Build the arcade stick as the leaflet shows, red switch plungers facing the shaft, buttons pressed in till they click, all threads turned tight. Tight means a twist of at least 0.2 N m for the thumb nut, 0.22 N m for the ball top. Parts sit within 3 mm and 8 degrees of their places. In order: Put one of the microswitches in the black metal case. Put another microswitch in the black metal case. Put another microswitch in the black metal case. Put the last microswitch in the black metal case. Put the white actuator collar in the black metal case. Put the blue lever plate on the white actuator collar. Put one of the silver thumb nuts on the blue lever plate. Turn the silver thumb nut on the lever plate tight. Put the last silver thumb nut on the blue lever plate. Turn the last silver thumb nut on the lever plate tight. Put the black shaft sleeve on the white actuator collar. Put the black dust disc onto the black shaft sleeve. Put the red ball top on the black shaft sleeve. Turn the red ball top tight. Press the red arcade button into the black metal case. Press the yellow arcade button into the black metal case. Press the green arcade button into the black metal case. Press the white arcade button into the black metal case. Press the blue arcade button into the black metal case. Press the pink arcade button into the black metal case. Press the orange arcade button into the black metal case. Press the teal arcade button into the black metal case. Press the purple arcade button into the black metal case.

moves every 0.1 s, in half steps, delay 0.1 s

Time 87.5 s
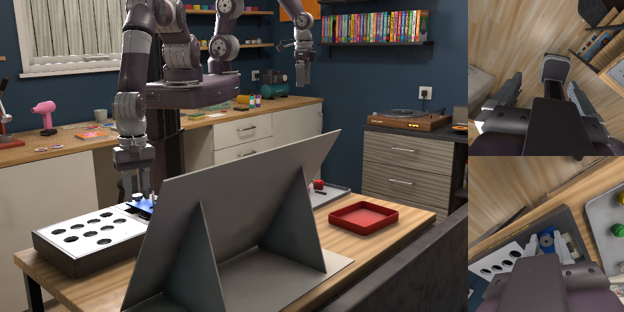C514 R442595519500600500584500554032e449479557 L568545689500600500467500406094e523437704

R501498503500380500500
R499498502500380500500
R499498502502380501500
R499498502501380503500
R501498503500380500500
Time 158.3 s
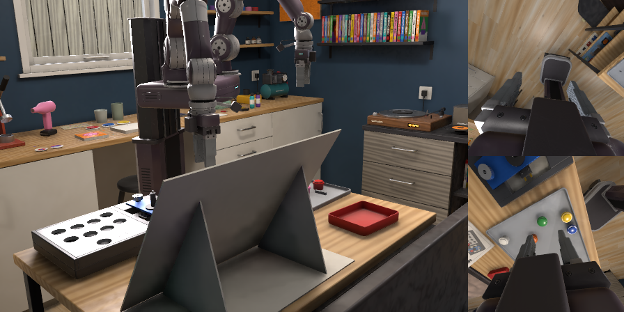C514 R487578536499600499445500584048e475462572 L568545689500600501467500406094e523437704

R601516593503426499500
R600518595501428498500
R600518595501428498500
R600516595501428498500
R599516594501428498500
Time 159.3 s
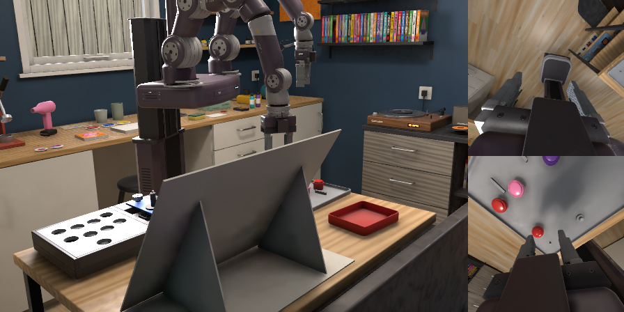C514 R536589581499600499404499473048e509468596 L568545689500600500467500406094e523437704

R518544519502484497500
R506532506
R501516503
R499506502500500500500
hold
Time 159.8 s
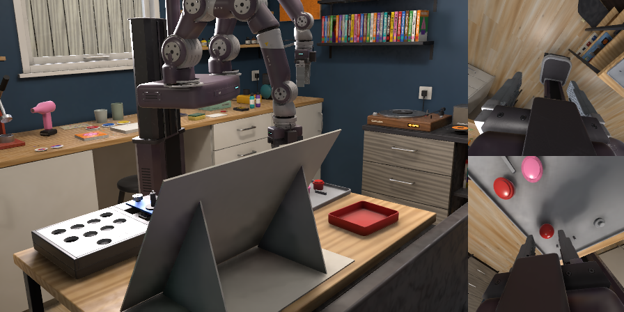C514 R540597585500600500408500462048e515476598 L568545689500600500467500406094e523437704

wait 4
R497498501
hold
hold
hold
R497514498
R496530495
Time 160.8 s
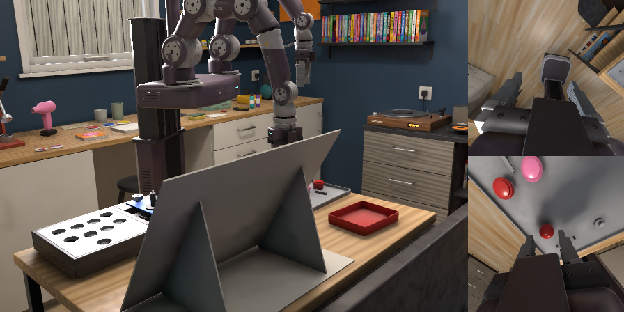C514 R540598585500600500408500462048e516476598 L568545689499600500467500406094e523437704

R495538497
R498534499
R497520501
hold
hold
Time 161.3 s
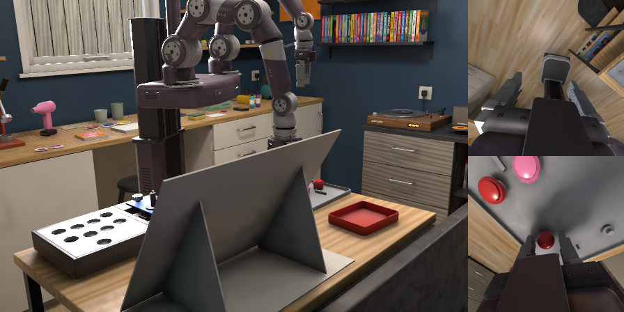C514 R540606584500600500408500462048e518483596 L568545689499600500467500406094e523437704

R499498502500500500460
R499498502500500500460
R499498502500500500463
hold
hold
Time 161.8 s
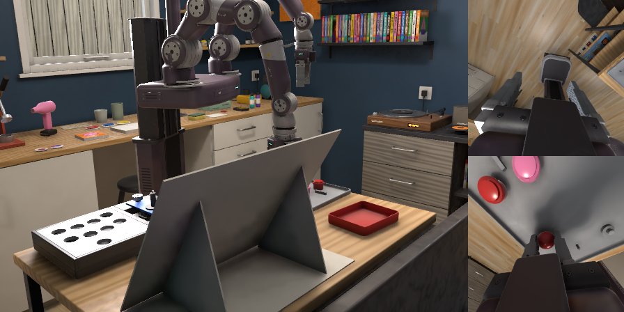C514 R540605584500600500408500462033e518483596 L568545689499600500467500406094e523437704

hold
R497476501
R497450498500496500500
R488430490500480500500
R474426478500462500500
R449432457500446500500
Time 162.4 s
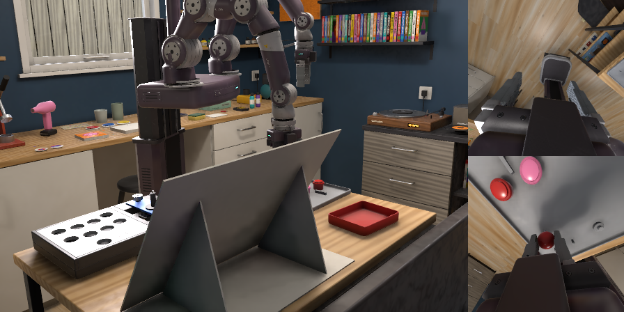C514 R539597584500600500410500456033e515475597 L568545689499600500467500406094e523437704

R426442434499438502500
R410456419499432502500
R403468415498430503500
R400476412498428503500
R399476414498428503500
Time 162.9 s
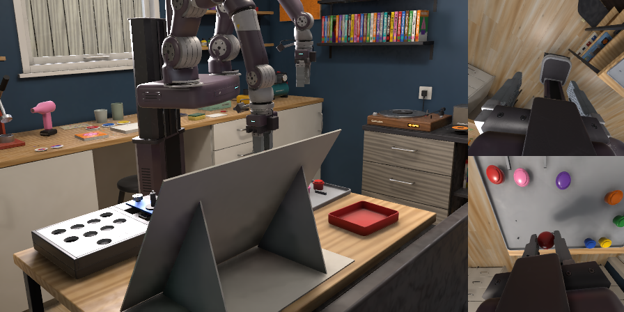C514 R520583567501600501447501415033e498463588 L568545689499600500467500406094e523437704

R399476414498428503500
R399476414496428502500
R400476412496428502500
R400476412498430503500
R400476412498430503500
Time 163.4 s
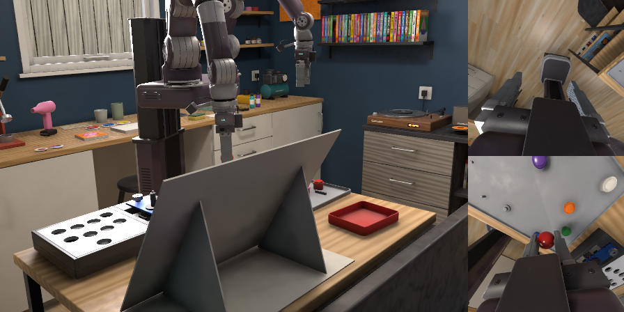C514 R495578544502600501510501400033e481461577 L568545689499600500467500406094e523437704

R399476414498428503500
R399476414498428503500
R400478415498430503500
R403482419496432502500
R410490426497436501500
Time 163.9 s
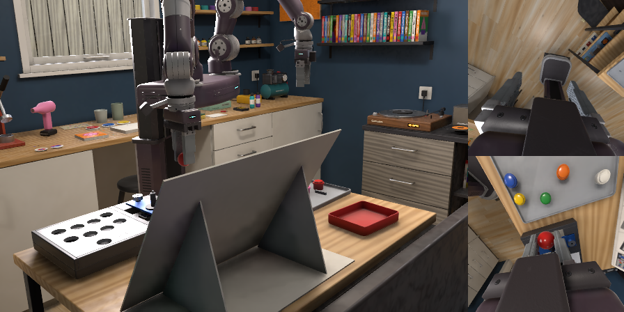C514 R470572521501600501567501426033e466464568 L568545689499600500467500406094e523437704

R430510442499450502500
R453528462499466502500
R477540480496482502500
R493542493
R499530502
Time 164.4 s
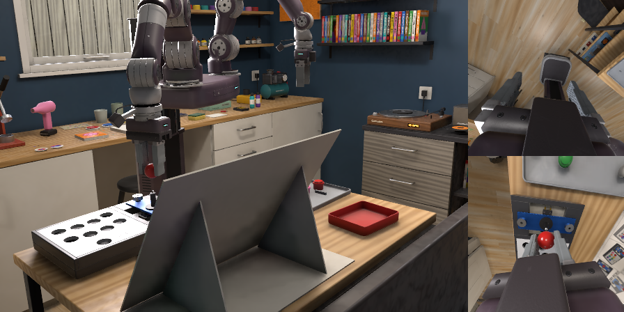C514 R455576508500600501590500457033e458473560 L568545689500600500467500406094e523437704

R499516502500500500500
hold
R499500502
hold
hold
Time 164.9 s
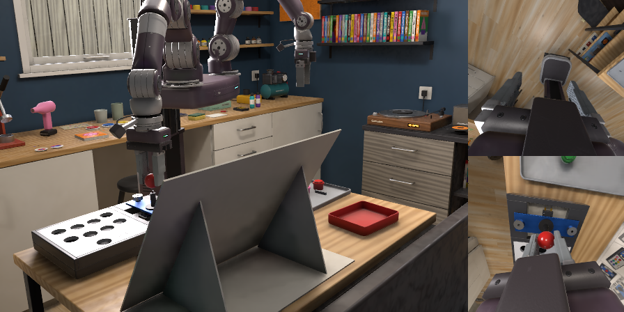C514 R454581508500600500590500457033e457476558 L568545689500600500467500406094e523437704

hold
hold
R501498503
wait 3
R501504503
R501512503
R499514502
R499510502
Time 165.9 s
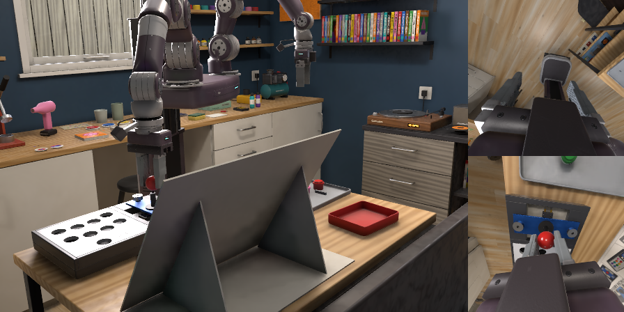C514 R455583508500600501590500457033e458477558 L568545689500600500467500406094e523437704

hold
hold
hold
R501504503500548500500
R501504503498598499500
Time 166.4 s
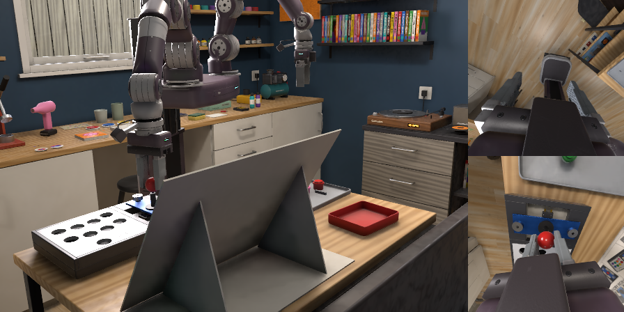C514 R455583508500600500589500454033e458478558 L568545689500600500467500406094e523437704

R501504503498620499500
R501504503501622498500
R501504503501622498500
R501504503501622498500
R503504502500622500500
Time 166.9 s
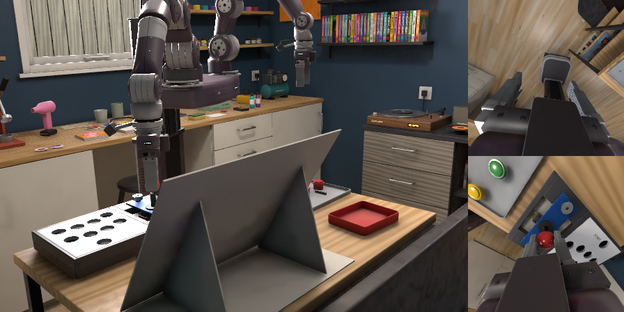C514 R455584507500600500502500400033e457478558 L568545689500600500467500406094e523437704

R502504501498622499500
R502504501499622497500
R502504501499622497500
R502504501499620497500
R502504501499622497500
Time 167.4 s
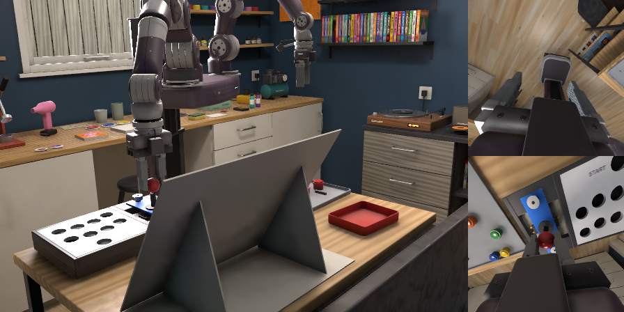C514 R455584507500600500412500452033e458478557 L568545689500600500467500406094e523437704

R500504500499622497500
R500504500499622497500
R500504500499622497500
R500504500498622496500
R499504502498622496500
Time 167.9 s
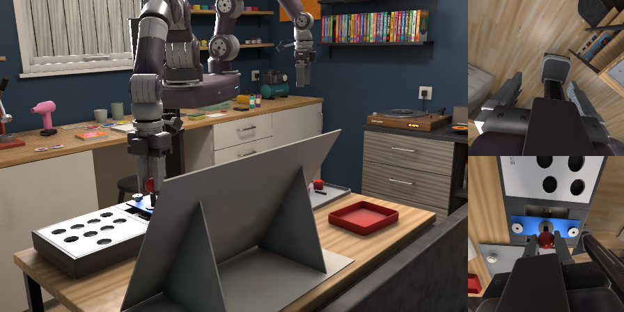C514 R455584507499600501418499557033e458478557 L568545689500600500467500406094e523437704

R499504502498622496500
R499504502497622498500
R499504502497622498500
R499504502497622498500
R499504502496622499500
